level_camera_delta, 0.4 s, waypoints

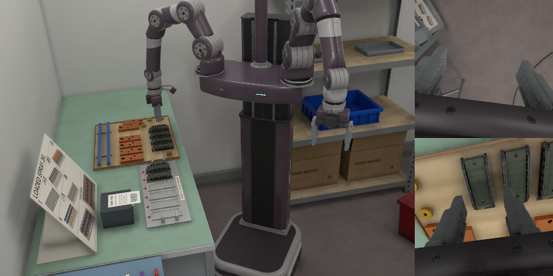R -290 943 1968, 1 100 -1, 20 -1 -98, 50. L 362 737 1277, 0 100 0, 91 0 -42, 94. Base. Camera 1031, -3 48 88, 100 5 0

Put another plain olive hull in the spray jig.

R499534509500500500500 L499500500 B500500500
